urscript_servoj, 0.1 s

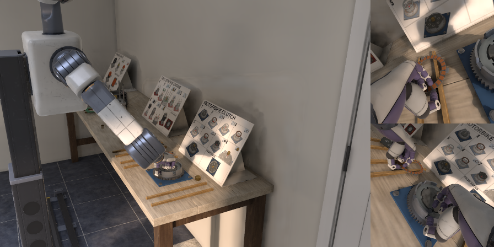R joints 35 44 -87 104 -5 -32 72, 430 -80 817, 9 20 -98, 85 49 18, 11, tips 17 27 107, 18 63 107, 7 43 69, -10 41 61, -22 40 55. L joints 35 35 -86 97 0 -63 100, 465 111 785, 3 -12 -99, -98 -20 0, 6, tips 17 -31 107, 18 -60 108, 7 -43 74, -9 -40 66, -21 -39 59. Torso joints 834. Base. Camera -127 -1387 1570, 43 84 -35, 89 -45 1
servoj([0.6035, 0.7761, -1.5141, 1.8164, -0.0805, -0.5638, 1.2565]) # right
rq_move(225) # right
set_thumb([0.017, 0.027, 0.107]) # right
set_index([0.018, 0.063, 0.107]) # right
set_middle([0.007, 0.043, 0.069]) # right
set_ring([-0.010, 0.041, 0.061]) # right
set_little([-0.022, 0.040, 0.055]) # right
servoj([0.6176, 0.6049, -1.4958, 1.6927, 0.0042, -1.1079, 1.7454]) # left
rq_move(239) # left
set_thumb([0.017, -0.031, 0.107]) # left
set_index([0.018, -0.060, 0.108]) # left
set_middle([0.007, -0.043, 0.074]) # left
set_ring([-0.009, -0.040, 0.066]) # left
set_little([-0.021, -0.039, 0.059]) # left
set_torso([0.834])
set_base([0.000, 0.000, 0.0000])

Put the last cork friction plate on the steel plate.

servoj([0.6090, 0.7744, -1.5160, 1.8162, -0.0733, -0.5659, 1.2537]) # right
rq_move(220) # right
set_thumb([0.017, 0.028, 0.106]) # right
set_index([0.017, 0.069, 0.107]) # right
set_middle([0.007, 0.044, 0.073]) # right
set_ring([-0.010, 0.040, 0.065]) # right
set_little([-0.022, 0.040, 0.056]) # right
servoj([0.6185, 0.6059, -1.4951, 1.6941, 0.0064, -1.1081, 1.7440]) # left
rq_move(250) # left
set_thumb([0.018, -0.034, 0.104]) # left
set_index([0.019, -0.057, 0.106]) # left
set_middle([0.007, -0.043, 0.071]) # left
set_ring([-0.009, -0.040, 0.063]) # left
set_little([-0.020, -0.039, 0.056]) # left
set_base([0.000, 0.000, 0.0004])
